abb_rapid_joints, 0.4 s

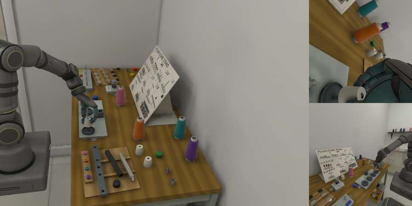R joints -14 2 32 125 -44 69 96, 344 136 74, -14 -24 -96, 84 -54 1, 23, tips 14 22 104, 18 57 105, 4 57 105. Torso joints 382. Base. Camera 314 -892 780, 26 82 -51, 97 -24 10
MoveAbsJ [-14.4,2.0,32.3,124.5,-44.3,68.9,96.3], vmax, fine, tool0;
g_MoveTo 22.5;
Set_thumb [13.5,21.8,104.4];
Set_index [17.8,56.5,105.3];
Set_middle [3.7,57.3,104.7];
Set_torso [382.4];
Set_base [0.0,0.0,0.0];

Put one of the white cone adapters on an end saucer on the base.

MoveAbsJ [-15.2,6.8,32.2,126.6,-48.5,66.0,102.6], vmax, fine, tool0;
g_MoveTo 7.0;
Set_thumb [14.7,35.0,101.0];
Set_index [17.1,47.7,103.0];
Set_middle [4.0,52.8,103.1];
Set_base [0.1,0.0,0.0];
